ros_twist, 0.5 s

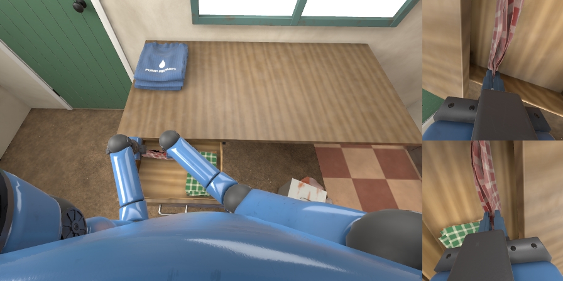R 459 186 792, 24 10 -96, 97 1 25, 11. L 455 344 792, 33 1 -95, -95 -1 -33, 5. Base. Camera 95 3 1595, 47 2 -88, 4 -100 0

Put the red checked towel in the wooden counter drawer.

right_twist: {linear: {x: -0.061, y: -0.003, z: -0.057}, angular: {x: 0.08, y: 0.02, z: 0.02}}
right_gripper: {position: 0.006}
left_twist: {linear: {x: -0.061, y: 0.000, z: -0.058}, angular: {x: 0.00, y: 0.03, z: 0.00}}
left_gripper: {position: 0.000}
cmd_vel: {linear: {x: 0.000, y: 0.000}, angular: {z: 0.000}}
